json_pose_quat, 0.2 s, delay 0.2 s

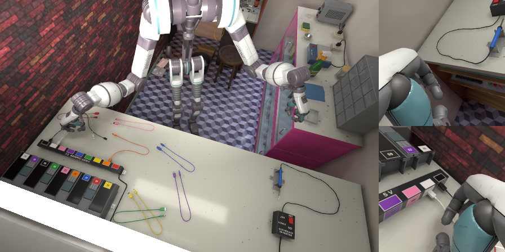R 401 -777 79, 10 -2 -99, -12 -99 1, 6, tips 24 39 133, 26 77 135, 9 54 93. L 620 482 201, 0 1 -100, -94 -34 -1, 2, tips 24 -42 133, 27 -75 135, 9 -54 93. Base. Camera 1067 -279 1102, -48 15 -86, 22 97 5
{"right": {"position": [0.401, -0.777, 0.079], "rotation": [0.009, 0.997, -0.060, 0.053], "gripper": 0.006, "thumb": [0.024, 0.039, 0.133], "index": [0.026, 0.077, 0.135], "middle": [0.009, 0.054, 0.093]}, "left": {"position": [0.620, 0.482, 0.201], "rotation": [0.005, -0.820, 0.572, 0.003], "gripper": 0.002, "thumb": [0.024, -0.042, 0.133], "index": [0.027, -0.075, 0.135], "middle": [0.009, -0.054, 0.093]}, "base": [0.000, 0.000, 0.000]}

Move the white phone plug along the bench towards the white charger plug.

{"right": {"position": [0.377, -0.730, 0.046], "rotation": [0.000, 0.999, 0.008, 0.054], "gripper": 0.007, "thumb": [0.024, 0.038, 0.133], "middle": [0.008, 0.054, 0.093]}, "left": {"position": [0.621, 0.482, 0.201], "rotation": [0.006, -0.820, 0.572, 0.003], "gripper": 0.003, "index": [0.026, -0.075, 0.135]}}
